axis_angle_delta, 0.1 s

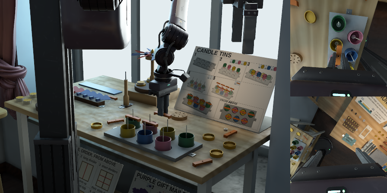R 393 -474 494, 0 0 -100, 0 -100 0, 110. L 247 141 118, 0 0 -100, -63 -78 0, 16. Base. Camera 215 -1367 665, -2 95 -31, 100 2 0

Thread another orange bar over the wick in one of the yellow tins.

right position: 0.0 0.1 0.1
left position: -0.3 -0.1 -0.5; rotation: -0.35 -0.06 -0.94 1.1; gripper: 1.2
base: 0.0 0.0 0.0
